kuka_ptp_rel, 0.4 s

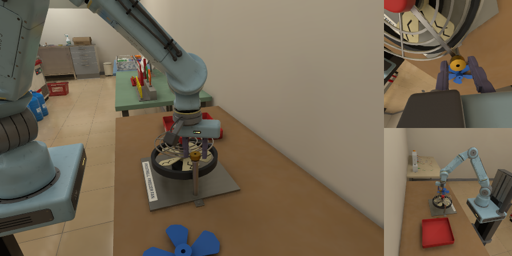R joints 44 31 31 112 -36 50 -76, 493 -159 141, 0 0 -100, 90 -44 0, 35. Torso joints 522. Base. Camera 356 -621 429, 28 87 -41, 95 -31 -2

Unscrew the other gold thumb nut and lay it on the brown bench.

PTP_REL {A1 -9.89, A2 -1.08, A3 -11.09, A4 -1.42, A5 8.22, A6 -1.32, A7 42.98}
